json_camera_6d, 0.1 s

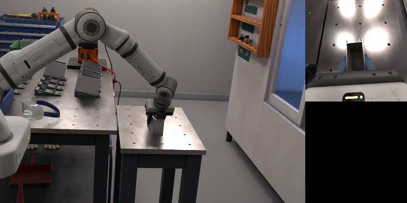R 10 82 1623, -19 60 77, 97 2 22, 44. Camera 615, 8 -95 -31
{"arm": {"position": [0.010, 0.082, 1.623], "rotation": [-0.116, -0.797, 0.592, 0.974, 0.024, 0.223], "gripper": 0.044}}

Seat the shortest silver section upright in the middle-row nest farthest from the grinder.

{"arm": {"position": [0.010, 0.079, 1.622], "rotation": [-0.116, -0.797, 0.593, 0.975, 0.024, 0.223], "gripper": 0.034}}
